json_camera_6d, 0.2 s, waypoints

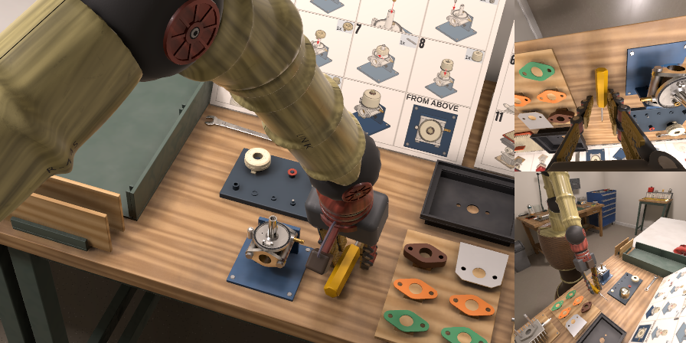R 129 112 1178, 13 44 89, -91 -31 29, 30. Base. Camera 947, 2 -70 -71
{"arm": {"position": [0.129, 0.112, 1.178], "rotation": [-0.403, 0.842, -0.358, -0.906, -0.312, 0.287], "gripper": 0.030}, "base": [0.000, 0.000, 0.000]}

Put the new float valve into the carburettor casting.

{"arm": {"position": [0.125, 0.100, 1.159], "rotation": [-0.402, 0.841, -0.364, -0.906, -0.307, 0.292], "gripper": 0.008}, "base": [0.000, 0.000, 0.000]}
